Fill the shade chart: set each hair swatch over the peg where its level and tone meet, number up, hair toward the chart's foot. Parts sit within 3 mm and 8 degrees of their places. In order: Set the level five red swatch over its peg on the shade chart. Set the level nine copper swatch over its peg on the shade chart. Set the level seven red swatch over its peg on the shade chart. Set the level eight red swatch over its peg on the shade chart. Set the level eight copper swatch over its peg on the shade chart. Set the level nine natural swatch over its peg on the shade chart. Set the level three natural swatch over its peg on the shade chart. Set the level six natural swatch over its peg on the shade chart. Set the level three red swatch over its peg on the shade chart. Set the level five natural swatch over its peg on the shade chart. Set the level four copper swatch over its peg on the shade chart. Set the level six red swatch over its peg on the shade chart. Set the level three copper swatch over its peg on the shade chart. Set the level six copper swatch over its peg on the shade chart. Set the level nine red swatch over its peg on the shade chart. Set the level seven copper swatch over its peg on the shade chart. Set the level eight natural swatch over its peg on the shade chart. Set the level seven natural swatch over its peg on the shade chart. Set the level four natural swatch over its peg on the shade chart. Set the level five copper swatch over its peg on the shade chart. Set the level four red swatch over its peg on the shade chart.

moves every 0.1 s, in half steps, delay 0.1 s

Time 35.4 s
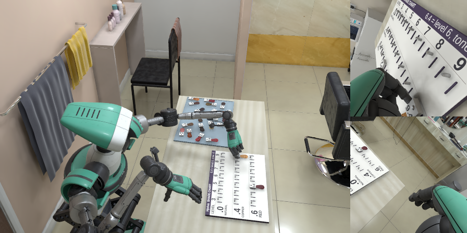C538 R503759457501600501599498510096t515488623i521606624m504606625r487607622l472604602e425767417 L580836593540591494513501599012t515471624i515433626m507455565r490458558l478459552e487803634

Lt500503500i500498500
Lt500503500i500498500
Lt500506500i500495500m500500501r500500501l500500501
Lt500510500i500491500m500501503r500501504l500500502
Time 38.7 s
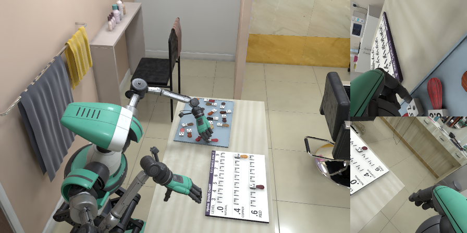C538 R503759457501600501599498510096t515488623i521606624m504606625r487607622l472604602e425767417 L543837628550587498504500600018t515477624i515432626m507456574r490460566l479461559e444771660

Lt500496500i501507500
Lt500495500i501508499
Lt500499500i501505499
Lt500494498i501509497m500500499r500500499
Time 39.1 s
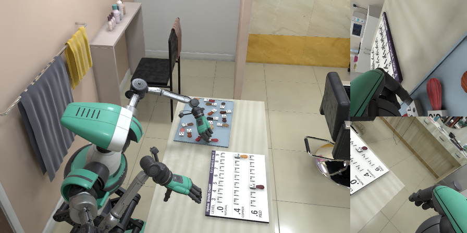C538 R503759456502600501599498510096t515488623i521606624m504606625r487607622l472604602e425767417 L543837628550587498504500600013t515474625i515436627m507456574r490460566l479461559e444771660

Lt501489497i502514496m500500497r500500497l500500497
Lt501486496i502515495
Lt501488497i502513496m500500497r500500497l501500497
Lt501487497i502514496m500500497r500500497l501499498
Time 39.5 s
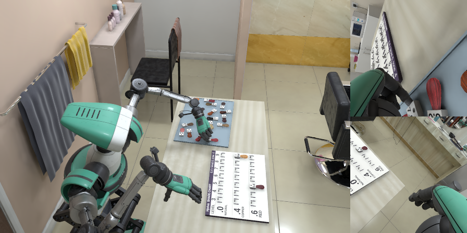C538 R503759457501600501599498510096t515488623i521606624m504606625r487607622l472604602e425767417 L543837628550587498504500600012t515474624i515438626m507456571r490460564l479461557e444771660

L500498500t501491498i502510497m500500497r500500497l501499498
L500482500t501490498i502512497m500500497r500500497l500500498
L502464499t501491498i502510497m500500497r500500497l500500498
L511460485t501494499i501507498m500500497l500500498
L524464469500502500500r500499498l500499499
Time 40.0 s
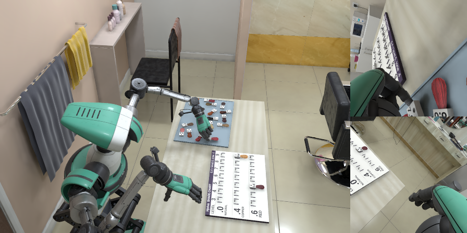C538 R503759457501600501599498510096t515488623i521606624m504606625r487607622l472604602e425767417 L543833628550587498504500600012t515474624i516438626m507456567r490460560l479460554e443771660

L539466454
L554466439500504500500r499498500
L562476427
L566488421500504500500
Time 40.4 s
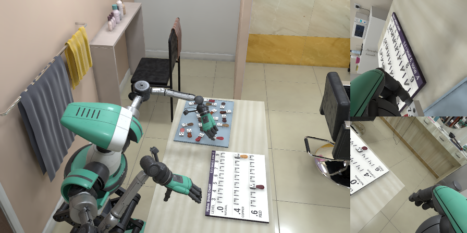C538 R503759457502600501599498510096t515488623i521606624m504606625r487607622l472604602e425767417 L551826618549587497506500600013t516475624i516438626m507456565r490459558l479459553e451776659

L570496418500504497500t500491498i501508497r500499499
L570498418500504497500t500490498i501510497m500500499l500500499e588578449
L570498418502504499500t500488498i501511497m500499498r500499498l500499499e586558438
L568496416502506499500t501487497i502512497l500499499e584542429
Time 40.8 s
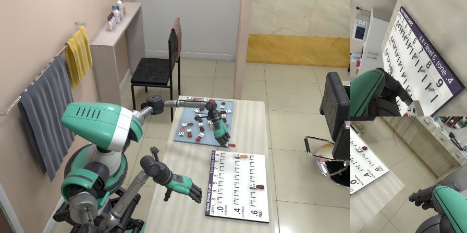C538 R503759457501600501599498510096t515488623i521606624m504606625r487607622l472604602e425767417 L566825601549587495509500600013t515475624i516438626m507456565r490458558l478459553e469796651

L568500416500506497500t501486497i502514496l500499499e580528425
L570500418500504497500e574514420
L566502421500504497500r500500499e567504418
L560506426500504497500
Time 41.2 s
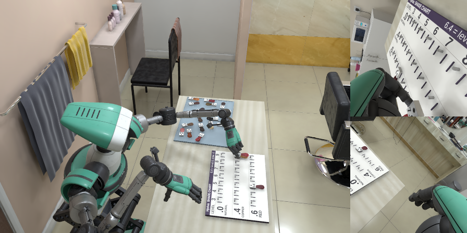C538 R503759457501600501599498510096t515488623i521606624m504606625r487607622l472604602e425767417 L580825582549587494513500599013t515474625i515438626m507455563r490457557l478458551e487802634

L552516438
L544520450500502497500
L532518463500502497500
L523512475500502497500
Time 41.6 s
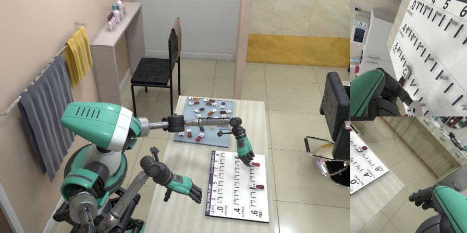C538 R503759456501600501599498510096t515488623i521606624m504606625r487607622l472604602e425767417 L592828568549587492515500599013t515474625i515438626m507455563r490457556l478458551e497802617

L512506487t501489497i502512496m500500499
L506504495t501493498i501508498
Lt501494498i501506498m500501501r500500501l501501501
hold
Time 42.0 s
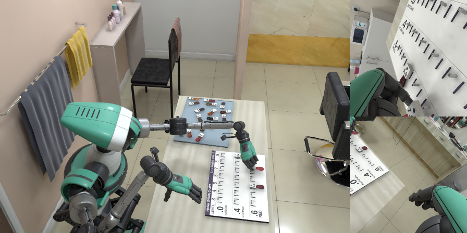C538 R503759457501600501599498510096t515488623i521606624m504606625r487607622l472604602e425767417 L595830564549587492516500599013t515474624i515438626m507455563r490457556l478458551e499801612

Lm500501503r500500502l501501502
Lt500493499
hold
L499502496500496497500
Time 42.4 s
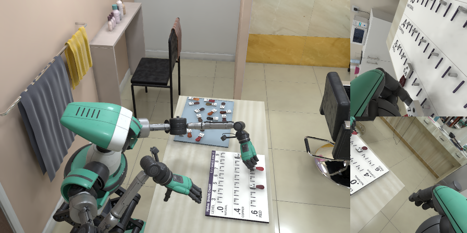C538 R503759457501600501599498510096t515488623i521606624m504606625r487607622l472604602e425767417 L595830564549587492516500599013t516475624i515438626m507456565r490457558l479459553e499801612

L498506494500492494500
L498508494500492494500
L499508498
L499508498
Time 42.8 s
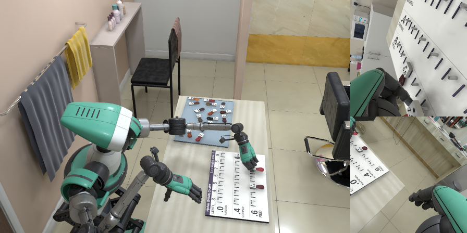C538 R503759457501600501599498510096t515488623i521606624m504606625r487607622l472604602e425767417 L595831563553585495511499599013t515474624i515437626m507456566r490457558l479459553e498803614

L500512500
L500516500
L499518498
L499512498
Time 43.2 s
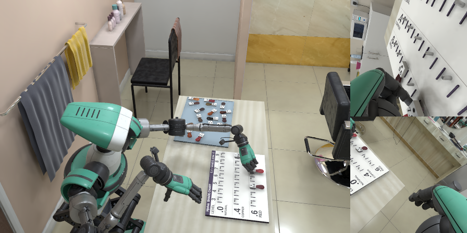C538 R503759457501600501599498510096t515488623i521606624m504606625r487607622l472604602e425767417 L595835563553585495511499599013t515474624i515437626m507456566r490457558l479459553e498804614

hold
L500504503t501492498r500501500
L500504506t501493499
Li501507498
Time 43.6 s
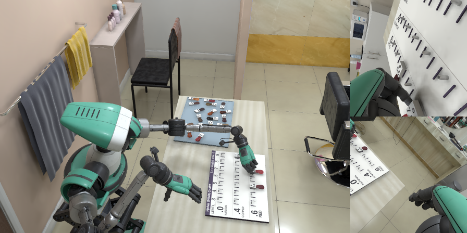C538 R503759457502600501599498510096t515488623i521606624m504606625r487607622l472604602e425767417 L595836563553585494511500599013t515474624i515437626m507456566r490458559l479459553e497805614

Lt501492498i501509498r500500499
Lt501494499i501507499
hold
Lt500495499i501505499
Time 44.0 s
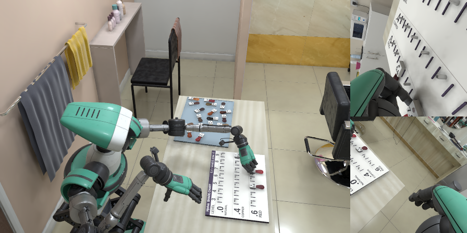C538 R503759457501600501599498510096t515488623i521606624m504606625r487607622l472604602e425767417 L595836563553585494511500599013t516474624i515437626m507456566r490458558l479459553e497805615

L500500500t500498499i500502499
L500502497t500501500i500500499
Lt500501500i500499500
Lt500502500i500498500
L500500500t500502500i500497500
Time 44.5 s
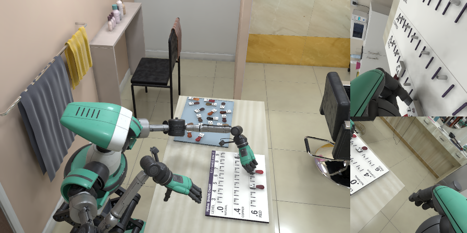C538 R503759457501600501599498510096t515488623i521606624m504606625r487607622l472604602e425767417 L595836563553585495511500599015t515476624i515437626m507456566r490458558l479459553e497805615

Lt500506500i500491500m500500501r500500501l500500501
Lt500510500i500483500m500501505r500501504l500501503
L500498500i500482499l500501504
L500482500t500505500i500485499m499500506r500500504l500501504
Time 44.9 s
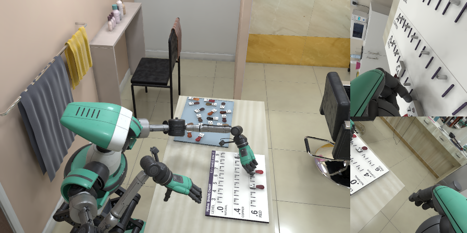C538 R503759457501600501599498510096t515488623i521606624m504606625r487607622l472604602e425767417 L595836563553585495511499599027t515483624i515426626m507457569r490459560l478460555e497805615

L498464501498500501500t499500500i500491499r500500503l501501503
L489462512500496506500t500498500i500499500m499500503l501501502
L479470525502488512500i500505501m500500502r500500502
L468472540501482517500i500507501r500500502l500500501
